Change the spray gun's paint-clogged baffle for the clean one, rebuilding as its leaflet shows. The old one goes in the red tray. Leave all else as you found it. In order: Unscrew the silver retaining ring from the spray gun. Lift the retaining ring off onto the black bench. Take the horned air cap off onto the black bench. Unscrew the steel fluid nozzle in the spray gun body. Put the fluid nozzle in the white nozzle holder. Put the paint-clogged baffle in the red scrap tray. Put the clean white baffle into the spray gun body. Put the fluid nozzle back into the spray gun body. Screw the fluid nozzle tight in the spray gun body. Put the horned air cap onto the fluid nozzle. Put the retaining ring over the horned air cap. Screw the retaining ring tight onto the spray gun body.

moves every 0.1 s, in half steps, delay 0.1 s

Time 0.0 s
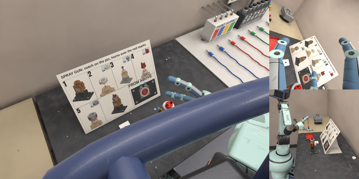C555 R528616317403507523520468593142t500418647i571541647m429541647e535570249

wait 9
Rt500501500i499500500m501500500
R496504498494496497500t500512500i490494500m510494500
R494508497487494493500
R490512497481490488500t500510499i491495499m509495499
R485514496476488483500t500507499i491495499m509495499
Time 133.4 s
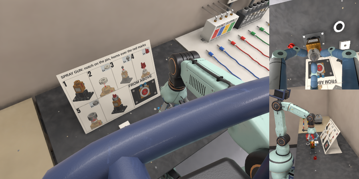C555 R537656334500600500400500504038t500473632i523513632m476514632e558565255

R500500500500390500500
R500500500500392500500
R500500500500390500500
R500500500500398500500
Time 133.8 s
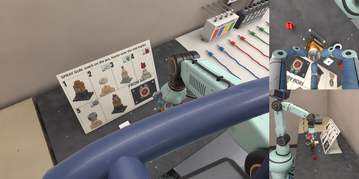C555 R537656334500600500430500429038t500473632i523513632m476514632e558565255

R500500500500436500500
hold
hold
hold
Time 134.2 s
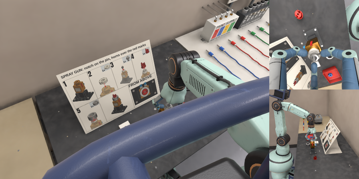C555 R537656334500600500462500407038t500473632i523513632m476514632e558565255

R500500500500500500500t500506500i496498500m504498500
hold
Ri496498500m504498500
Rt500503500i496498500m504497500
Ri496498500m504497500
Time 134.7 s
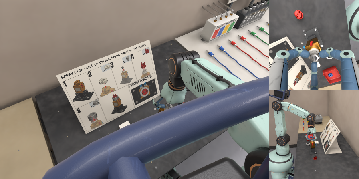C555 R537656334500600500462500407029t500478632i520511632m480512632e558565255

Rt500503500i496498500m504497500
Rt500503500i496498500m504498500
Rt500504500i500500501m504498500
Rt500499500i500499500m501500500
Rt500505496i491495494m508495494
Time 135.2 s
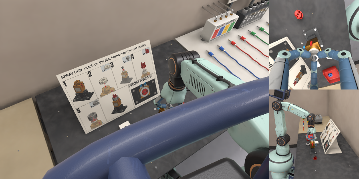C555 R537656334500600500462500407020t500482633i516509633m485509633e558565255

Rt500510493i484491488m515491488
hold
R500498500500524500500
R500498500500570500500t500510494i485491489m515492489
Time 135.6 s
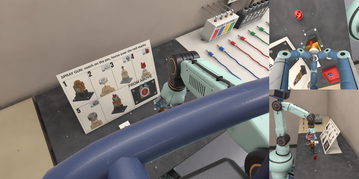C555 R537656334500600500460500408018t500483631i515508632m486508632e558565255

R502500500500600500500
R502500500500608500500t500512493i482491487m516490487
R502498500500610500500t500513491i480490484m518489485
R502500500500610500500t500514491m519488484
